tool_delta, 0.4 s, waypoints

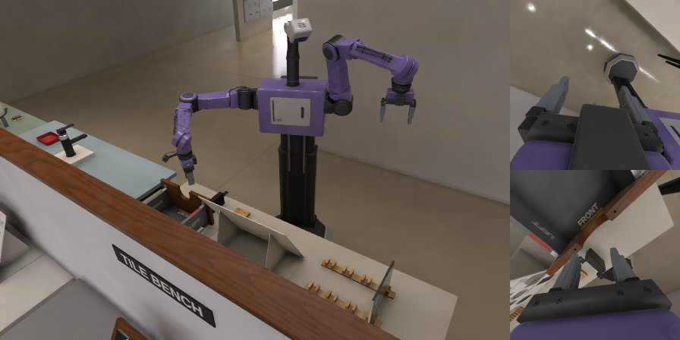R -371 951 1358, 0 100 0, -38 0 93, 55. L 519 659 1277, 0 100 0, -96 0 26, 94. Base. Camera 1157, -4 56 83, 100 6 0

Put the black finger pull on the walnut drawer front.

R474498491500500418500 L500500500500500500500 B500500500
